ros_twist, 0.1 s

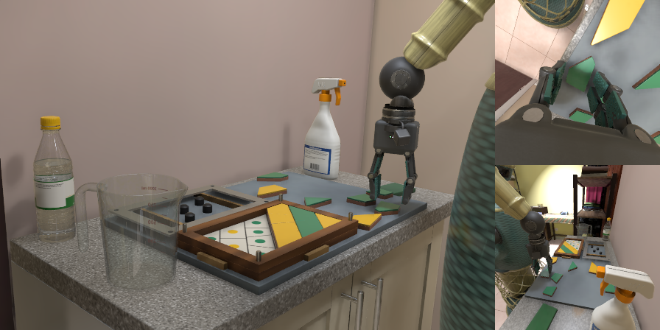R 478 -148 58, -1 1 -100, 85 53 0, 51. Camera -199 655 339, 81 -54 -23, -54 -84 3

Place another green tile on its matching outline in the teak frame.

twist: {linear: {x: -0.001, y: -0.002, z: -0.030}, angular: {x: 0.00, y: 0.00, z: 0.00}}
gripper: {position: 0.051}
